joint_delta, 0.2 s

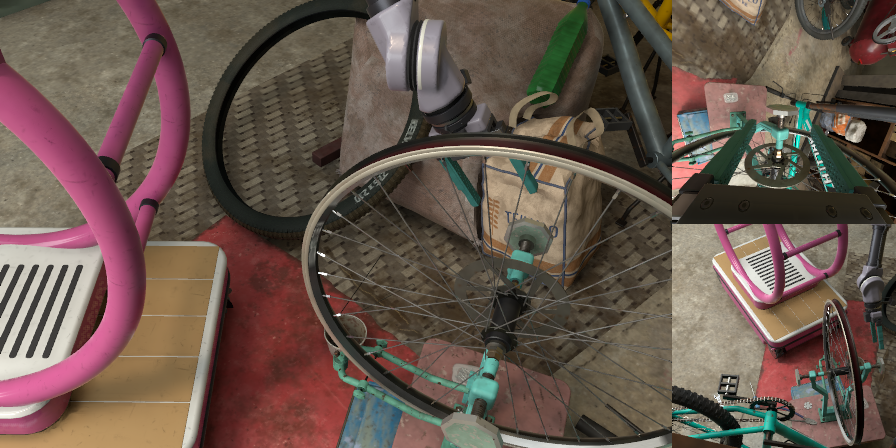R joints -46 104 -43 80 154 23 7, 869 -5 568, 56 -15 -81, 75 -31 58, 80. Camera 637 -709 1203, -1 71 -71, 100 1 0

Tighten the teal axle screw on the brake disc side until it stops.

R522514504457489477513500
